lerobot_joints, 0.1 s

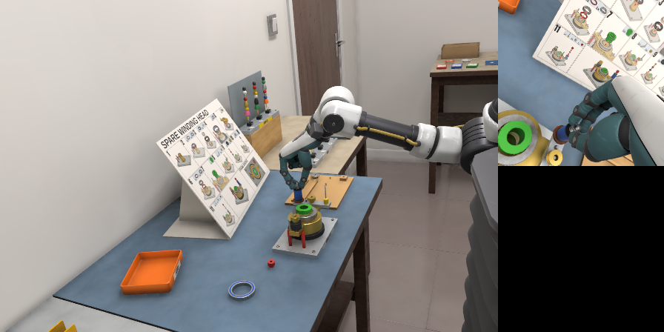R joints 9 26 102 19 -73 12, 493 -373 115, 1 0 -100, 99 -12 1, 4, tips 14 37 124, 24 57 126, 6 54 125, -10 40 62, -21 39 56. Torso joints 440. Base. Camera 249 582 567, 33 -87 -37, -94 -31 -13
{"j1.pos": 9.4, "j2.pos": 25.7, "j3.pos": 102.1, "j4.pos": 18.9, "j5.pos": -73.2, "j6.pos": 12.3, "grip.pos": 4, "thumb_x.pos": 14.2, "thumb_y.pos": 37.1, "thumb_z.pos": 124.1, "index_x.pos": 23.7, "index_y.pos": 57.0, "index_z.pos": 125.9, "middle_x.pos": 6.3, "middle_y.pos": 54.5, "middle_z.pos": 125.0, "ring_x.pos": -9.5, "ring_y.pos": 40.2, "ring_z.pos": 62.0, "little_x.pos": -21.0, "little_y.pos": 39.4, "little_z.pos": 56.0, "t1.pos": 439.9, "forward.pos": 0.0, "left.pos": 0.0, "turn_left.pos": 0.0}

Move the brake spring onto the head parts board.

{"j1.pos": 9.7, "j2.pos": 26.2, "j3.pos": 103.0, "j4.pos": 19.2, "j5.pos": -74.3, "j6.pos": 12.6, "grip.pos": 0, "thumb_x.pos": 15.2, "thumb_y.pos": 41.9, "thumb_z.pos": 122.8, "index_x.pos": 22.8, "index_y.pos": 52.3, "index_z.pos": 124.6, "middle_x.pos": 5.6, "middle_y.pos": 53.4, "middle_z.pos": 124.3, "ring_x.pos": -10.5, "ring_y.pos": 41.2, "ring_z.pos": 60.0, "little_x.pos": -21.0, "little_y.pos": 40.4, "little_z.pos": 54.5, "t1.pos": 439.9, "forward.pos": 0.0, "left.pos": -0.2, "turn_left.pos": 0.0}
